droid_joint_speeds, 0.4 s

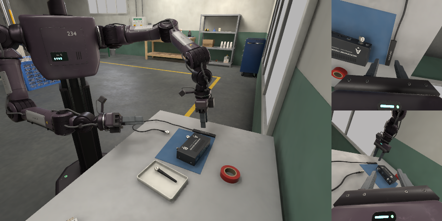R joints 14 2 -35 87 -33 -1 154, 507 196 122, 39 92 -1, 73 -30 62, 60. L joints 105 55 -126 70 -65 8 -33, 567 476 69, 13 10 -99, -65 76 -1, 44. Torso joints 699. Camera 1069 -7 457, -78 44 -44, 49 87 1

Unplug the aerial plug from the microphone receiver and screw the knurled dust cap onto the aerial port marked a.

[0.00, 0.00, 0.00, 0.00, 0.00, 0.00, 0.00, 0.45, -0.01, 0.09, 0.05, 0.04, -0.01, -0.05, -0.29, 0.60, -0.002]
